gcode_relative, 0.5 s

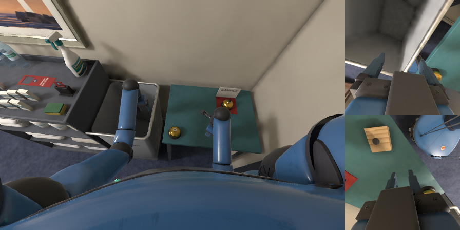R 367 -266 893, 1 1 -100, -73 68 0, 33. L 554 144 928, 0 0 -100, 0 -100 0, 94. Base. Camera 95 -7 1668, 47 -5 -88, -12 -99 0

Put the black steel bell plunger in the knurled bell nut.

T1 G91 G1 X-22.1 Y-84.9 Z-7.6
